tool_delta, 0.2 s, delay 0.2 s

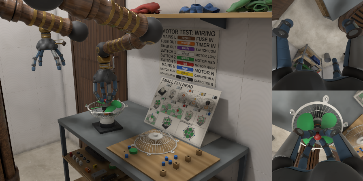R -177 457 1374, 0 100 0, 43 0 -90, 24, tips 0 -22 179, 22 0 179, 0 22 179, -22 0 179. L -574 310 1640, 0 100 0, 77 0 -64, 195, tips 0 110 179, 110 0 179, 0 -110 179, -110 0 179. Base. Camera 634, 0 28 96, 100 1 0

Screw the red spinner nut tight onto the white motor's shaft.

R500500507500500500485t500508496i488500494m501489495r512499494 L500500500500500500500 B500500500
